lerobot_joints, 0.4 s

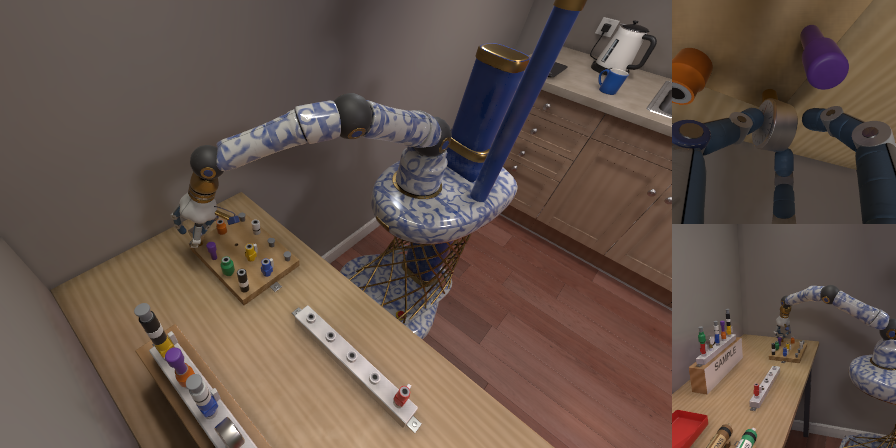R joints -3 60 -31 58 23 49 -34, 724 -172 878, 27 -20 -94, 95 23 22, 38, tips 0 -28 147, 23 13 147, -23 13 147. Torso joints 502. Base. Camera 833 536 1587, -45 -54 -71, -81 59 7
{"j1.pos": -2.6, "j2.pos": 59.8, "j3.pos": -30.7, "j4.pos": 58.3, "j5.pos": 23.2, "j6.pos": 49.4, "j7.pos": -34.2, "grip.pos": 26, "thumb_x.pos": 0.0, "thumb_y.pos": -27.9, "thumb_z.pos": 146.7, "index_x.pos": 23.0, "index_y.pos": 13.1, "index_z.pos": 146.8, "middle_x.pos": -22.5, "middle_y.pos": 13.1, "middle_z.pos": 146.8, "t1.pos": 502.3, "forward.pos": 0.0, "left.pos": 0.0, "turn_left.pos": 0.0}

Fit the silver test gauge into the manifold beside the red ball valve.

{"j1.pos": -2.6, "j2.pos": 59.8, "j3.pos": -30.7, "j4.pos": 58.3, "j5.pos": 23.3, "j6.pos": 49.3, "j7.pos": -34.3, "grip.pos": 20, "thumb_x.pos": 0.0, "thumb_y.pos": -29.8, "thumb_z.pos": 146.6, "index_x.pos": 15.2, "index_y.pos": 8.5, "index_z.pos": 146.8, "middle_x.pos": -15.2, "middle_y.pos": 8.8, "middle_z.pos": 146.8, "t1.pos": 502.2, "forward.pos": -0.1, "left.pos": -0.2, "turn_left.pos": 0.0}
